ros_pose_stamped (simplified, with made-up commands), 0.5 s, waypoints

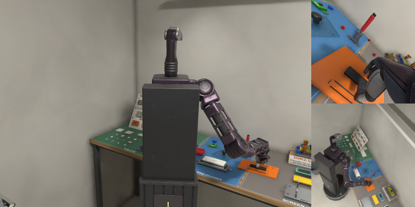R 197 -527 15, 0 0 -100, 87 -50 0, 19, tips 13 17 90, 14 61 92, 5 36 62, -8 33 56, -18 32 50. Base. Camera -1140 6 754, 96 5 -27, 6 -100 1
pose: {position: {x: 0.1966, y: -0.5269, z: 0.0147}, orientation: {x: -0.865, y: -0.502, z: 0.001, w: 0.000}}
gripper: {position: 0.0186}
thumb: {thumb_x: 0.0134, thumb_y: 0.0174, thumb_z: 0.0902}
index: {index_x: 0.0137, index_y: 0.0609, index_z: 0.0916}
middle: {middle_x: 0.0054, middle_y: 0.0363, middle_z: 0.0622}
ring: {ring_x: -0.0084, ring_y: 0.0333, ring_z: 0.0556}
little: {little_x: -0.0183, little_y: 0.0324, little_z: 0.0501}
base: {forward: 0.0000, left: 0.0000, turn_left: 0.000}

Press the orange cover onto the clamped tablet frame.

pose: {position: {x: 0.1963, y: -0.5269, z: 0.0014}, orientation: {x: -0.865, y: -0.502, z: 0.001, w: 0.000}}
gripper: {position: 0.0110}
thumb: {thumb_x: 0.0144, thumb_y: 0.0224, thumb_z: 0.0902}
index: {index_x: 0.0147, index_y: 0.0559, index_z: 0.0916}
middle: {middle_x: 0.0053, middle_y: 0.0364, middle_z: 0.0617}
little: {little_x: -0.0182, little_y: 0.0324, little_z: 0.0502}
base: {forward: 0.0001, left: 0.0001, turn_left: 0.000}
